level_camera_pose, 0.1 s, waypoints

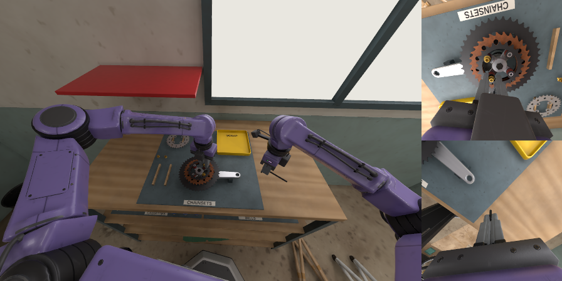R 218 474 301, 0 100 0, 64 0 77, 4. L -27 510 356, 0 100 0, -91 0 41, 16. Base. Head 13 46. Camera 598, 0 72 70, 100 0 0
R554619325500600500564500577004 L493627339500600500409500541016 B500500500 E500500

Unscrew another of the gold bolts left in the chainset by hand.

R554619325500600500565499576000 L493628339500600500432500573000 B499500500 E496501
